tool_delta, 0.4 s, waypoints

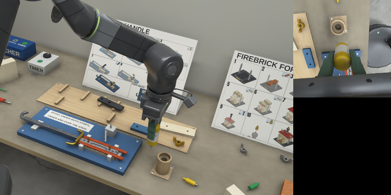R 81 615 684, 0 100 0, -37 0 -93, 31. Base. Camera 772, 6 59 81, 100 -10 0

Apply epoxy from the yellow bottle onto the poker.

R545492521500500500498 B500500500
